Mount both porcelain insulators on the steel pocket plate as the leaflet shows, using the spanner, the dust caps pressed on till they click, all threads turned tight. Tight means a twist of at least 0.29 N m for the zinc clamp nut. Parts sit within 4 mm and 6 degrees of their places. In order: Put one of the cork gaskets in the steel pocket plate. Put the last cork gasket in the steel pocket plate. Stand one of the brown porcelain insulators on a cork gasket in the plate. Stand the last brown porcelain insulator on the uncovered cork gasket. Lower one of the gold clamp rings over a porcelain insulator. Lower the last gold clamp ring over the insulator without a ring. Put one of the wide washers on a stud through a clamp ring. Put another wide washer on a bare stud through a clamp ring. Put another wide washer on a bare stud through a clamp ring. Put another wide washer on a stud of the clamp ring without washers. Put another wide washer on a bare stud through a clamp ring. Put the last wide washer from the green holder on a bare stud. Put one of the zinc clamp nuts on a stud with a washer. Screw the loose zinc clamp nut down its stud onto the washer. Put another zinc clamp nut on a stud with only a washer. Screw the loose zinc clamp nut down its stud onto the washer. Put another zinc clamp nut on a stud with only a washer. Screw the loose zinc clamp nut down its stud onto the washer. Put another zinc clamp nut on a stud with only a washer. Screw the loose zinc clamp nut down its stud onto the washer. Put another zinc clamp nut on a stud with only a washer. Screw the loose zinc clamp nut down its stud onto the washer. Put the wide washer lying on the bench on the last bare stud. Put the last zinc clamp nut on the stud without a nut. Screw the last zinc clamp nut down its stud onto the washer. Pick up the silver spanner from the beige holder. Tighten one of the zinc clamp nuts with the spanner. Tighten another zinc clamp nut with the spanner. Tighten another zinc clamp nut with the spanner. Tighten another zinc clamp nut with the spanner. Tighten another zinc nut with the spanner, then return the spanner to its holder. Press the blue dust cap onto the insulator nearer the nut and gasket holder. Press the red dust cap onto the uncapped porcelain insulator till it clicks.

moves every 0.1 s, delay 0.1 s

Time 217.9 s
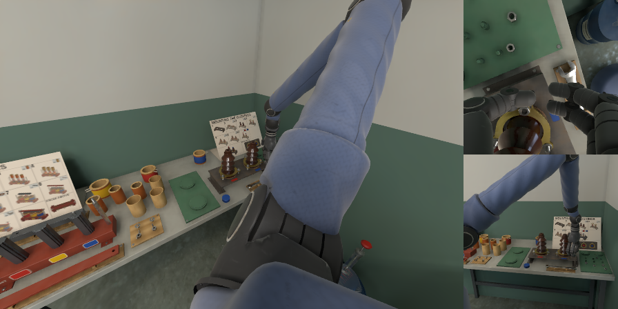C532 R556642452500600500511500401016t500481657i515520660m485520661e585480375 E432532

R497499516t500497501
R491497500
R487497491
R485498492
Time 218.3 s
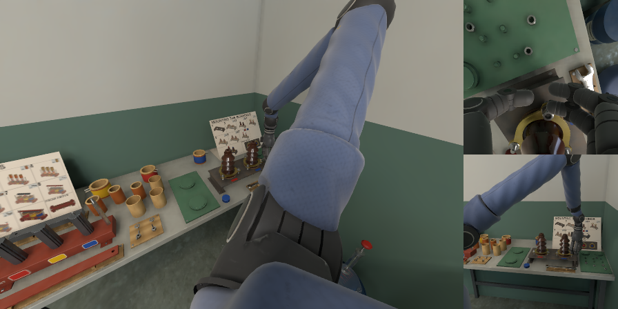C533 R553642456500600499511499401020t500478658i515520660m485521661e584481376 E432532

R481499495500500501500m500500499
R481500491500500503500
R484500485500500504500m500498498
R496498487500500501500m500499499
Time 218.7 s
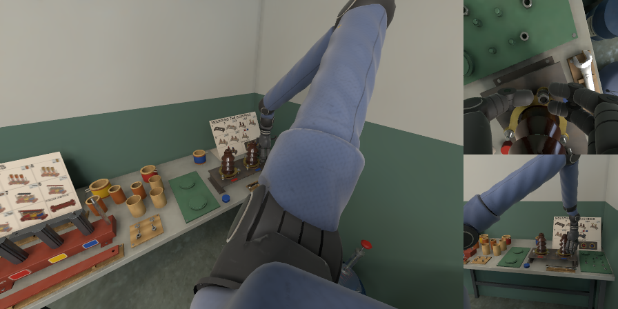C533 R547643453498600499511500401020t500478658i515520660m485521660e585481375 E432532

R507497493500500497500m500499500
R513499494t500502499
R516500491t500504499
R512500485t500506498
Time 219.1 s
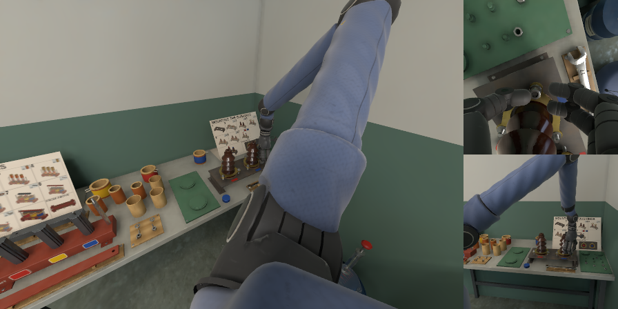C533 R549642451500600500512500401025t500472660i515520660m485520660e586479373 E432532

R508500482t500509497
R508500488t500511496
R511500500t500510497
R512499518500500499500t500502499
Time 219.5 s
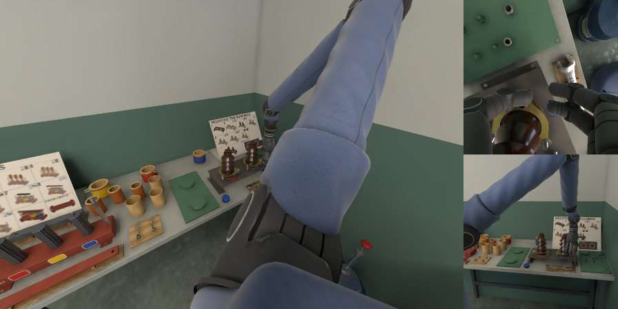C533 R554642448499600500511500401017t500481657i515520660m485520660e587478372 E432532

R508499530t500498501
R502500527t500496501
R497499515t500497501
R491497500
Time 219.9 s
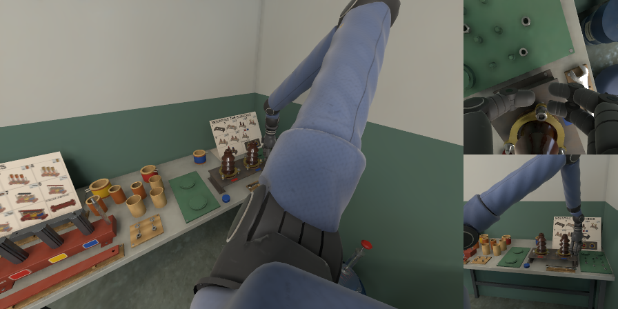C533 R556643457500600499511499401019t500479658i515520660m485520660e584481376 E432532

R487497491
R485498492
R481500495
R481500491500500503500
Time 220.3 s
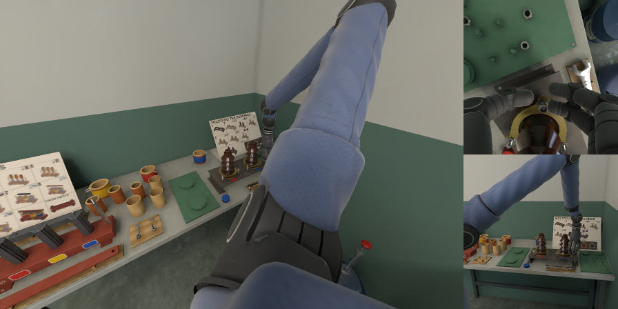C533 R550642456500600499511499401020t500478658i515520660m485522660e583481377 E432532

R484500485500500504500
R497498487500500501500
R508498493500500497500
R513499494
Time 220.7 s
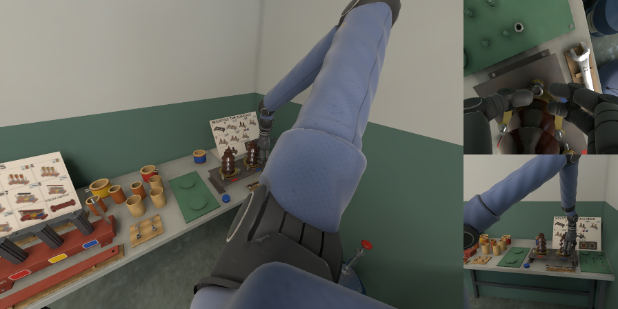C533 R547642451499600500512500401023t500475659i515520660m485520660e584480375 E432532

R515500491t500504499
R512500485t500506499
R508500482t500509497
R509500488t500511496
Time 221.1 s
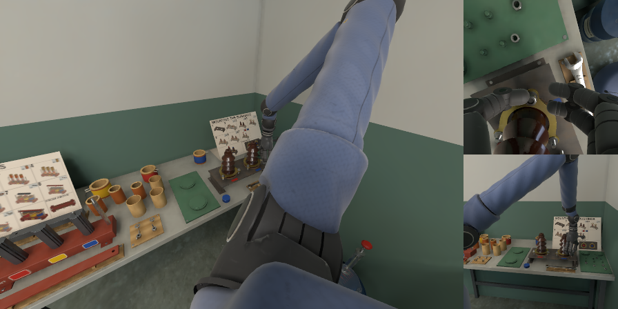C533 R552642448500600500511500401026t500471661i515520660m485520660e586478371 E432532

R511500499t500510497
R512499518t500502499
R508499530t500498501
R502500527t500496501
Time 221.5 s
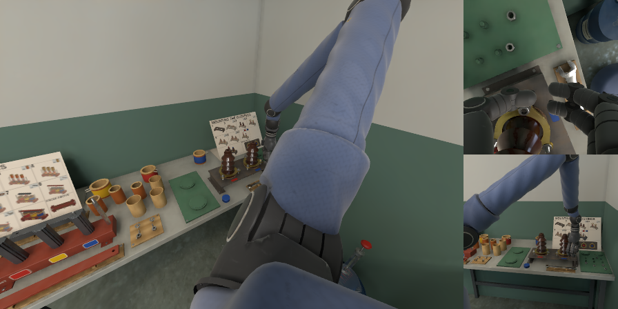C533 R556643454500600499511499401017t500481658i515520660m485520660e585480375 E432532

R497499515
R491498500
R487497491
R485498492
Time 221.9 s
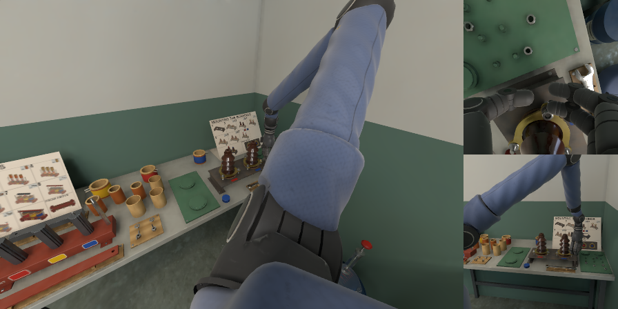C533 R554643457500600499511499401020t500478658i515520660m485520660e584481376 E432532

R482499496
R487500496
R491500493
R496499493
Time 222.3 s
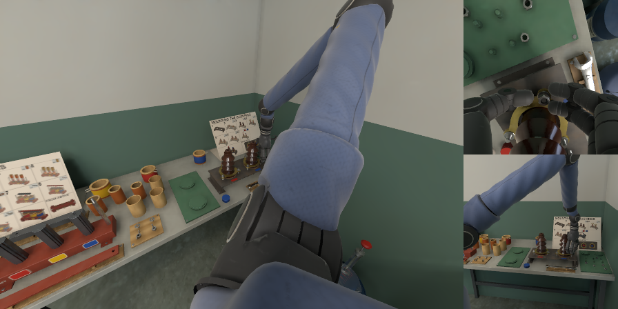C533 R548643454500600499511499401020t500478658i515520660m485521660e583481377 E432532

hold
hold
hold
R496498495500500502500
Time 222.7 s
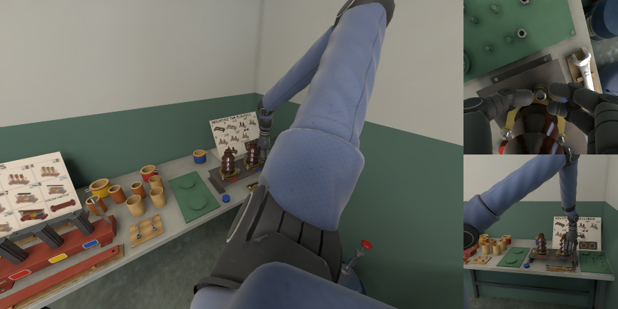C533 R547643454500600499511499401020t500478658i515520660m485520660e583481377 E432532

R492498491500500504500
R499498492500500501500
R508499495500500497500
R514500494
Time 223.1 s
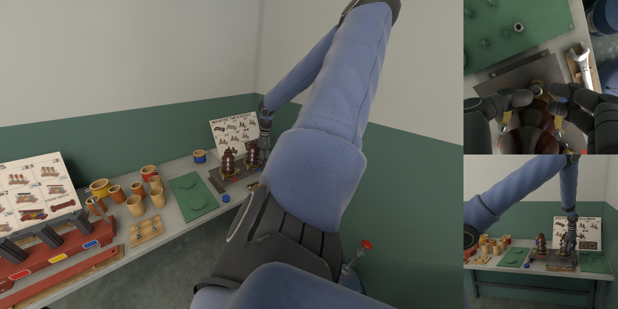C533 R547642452499600500511500401022t500475659i515520660m485520660e584480375 E432532

R516500491
R512500485t500505499e507503497
R507501482t500509498
R509500488t500511497
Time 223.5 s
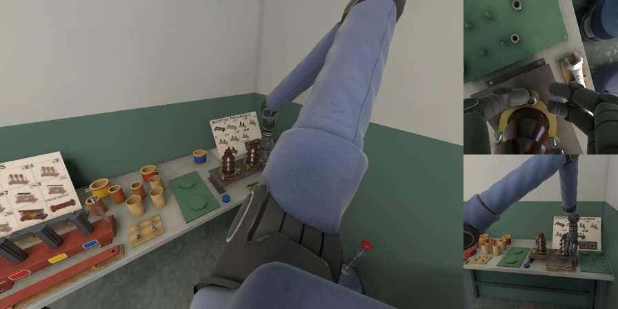C533 R552642448500600500511500401024t500473660i515520660m485520660e587478371 E432532

R511499499t500510497
R512499518t500502499
R508500530t500498500
R502500527t500496501
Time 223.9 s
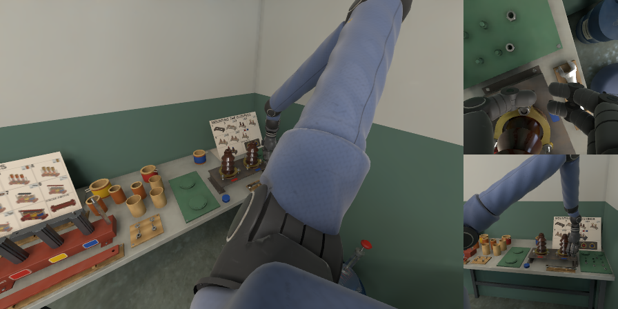C532 R556643453499600499511499401016t500482658i515520660m485520660e586481375 E432532

R496498515501500499500
R491497500
R487497491
R485498492
